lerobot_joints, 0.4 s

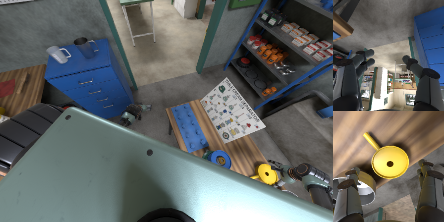R joints -9 46 65 47 -63 -17, 321 -606 104, 0 -9 -100, 100 -1 0, 126, tips 0 -75 146, 12 74 147, -12 74 147. L joints -18 14 98 -1 -45 -66, 448 345 137, 58 16 -80, -26 97 0, 63, tips 0 41 146, 12 -39 147, -12 -39 147. Torso joints 922. Base. Camera 110 22 904, 42 17 -89, 37 -93 0
{"right_j1.pos": -8.9, "right_j2.pos": 46.5, "right_j3.pos": 65.3, "right_j4.pos": 47.0, "right_j5.pos": -63.1, "right_j6.pos": -16.8, "right_grip.pos": 100, "right_thumb_x.pos": 0.0, "right_thumb_y.pos": -75.2, "right_thumb_z.pos": 145.5, "right_index_x.pos": 11.5, "right_index_y.pos": 73.8, "right_index_z.pos": 146.9, "right_middle_x.pos": -11.5, "right_middle_y.pos": 74.1, "right_middle_z.pos": 146.8, "left_j1.pos": -17.6, "left_j2.pos": 13.6, "left_j3.pos": 98.1, "left_j4.pos": -1.0, "left_j5.pos": -45.3, "left_j6.pos": -66.3, "left_grip.pos": 50, "left_thumb_x.pos": 0.0, "left_thumb_y.pos": 40.7, "left_thumb_z.pos": 145.8, "left_index_x.pos": 11.5, "left_index_y.pos": -39.2, "left_index_z.pos": 146.7, "left_middle_x.pos": -11.5, "left_middle_y.pos": -39.4, "left_middle_z.pos": 146.8, "t1.pos": 922.2, "forward.pos": 0.0, "left.pos": 0.0, "turn_left.pos": 0.0}

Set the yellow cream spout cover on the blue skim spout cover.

{"right_j1.pos": 0.0, "right_j2.pos": 42.1, "right_j3.pos": 49.8, "right_j4.pos": 44.3, "right_j5.pos": -57.7, "right_j6.pos": -31.3, "right_grip.pos": 100, "right_thumb_x.pos": 0.0, "right_thumb_y.pos": -75.2, "right_thumb_z.pos": 145.5, "right_index_x.pos": 11.5, "right_index_y.pos": 73.2, "right_index_z.pos": 146.8, "right_middle_x.pos": -11.5, "right_middle_y.pos": 74.2, "right_middle_z.pos": 146.1, "left_j1.pos": -17.6, "left_j2.pos": 13.6, "left_j3.pos": 98.2, "left_j4.pos": -1.1, "left_j5.pos": -45.3, "left_j6.pos": -66.3, "left_grip.pos": 50, "left_thumb_x.pos": 0.0, "left_thumb_y.pos": 40.9, "left_thumb_z.pos": 145.8, "left_index_x.pos": 11.5, "left_index_y.pos": -39.6, "left_index_z.pos": 146.7, "left_middle_x.pos": -11.5, "left_middle_y.pos": -39.7, "left_middle_z.pos": 146.9, "t1.pos": 922.2, "forward.pos": 0.0, "left.pos": 0.2, "turn_left.pos": 0.0}
